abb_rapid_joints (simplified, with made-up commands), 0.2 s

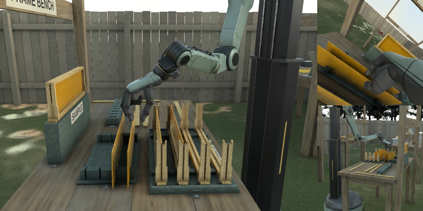R joints -32 16 87 -31 -74 48, 643 236 154, 9 -3 -100, 96 -26 10, 20, tips 19 37 149, 30 76 150, 8 76 150, -14 48 79. Torso joints 805. Base. Camera 851 1151 440, -29 -92 -26, -95 30 0
MoveAbsJ [-31.5,16.3,86.5,-31.1,-73.6,47.9], v10, fine, tool0;
g_MoveTo 19.7;
Set_thumb [19.5,36.9,148.8];
Set_index [30.4,75.7,150.2];
Set_middle [8.5,75.7,150.1];
Set_ring [-13.7,48.2,79.4];
Set_torso [804.8];
Set_base [0.0,0.0,0.0];

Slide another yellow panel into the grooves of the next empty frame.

MoveAbsJ [-28.7,20.4,78.8,-30.8,-68.3,47.7], v300, fine, tool0;
g_MoveTo 19.5;
Set_thumb [19.5,36.8,148.8];
Set_index [30.3,75.8,150.2];
Set_middle [8.5,75.6,150.1];
Set_ring [-13.7,48.2,79.5];
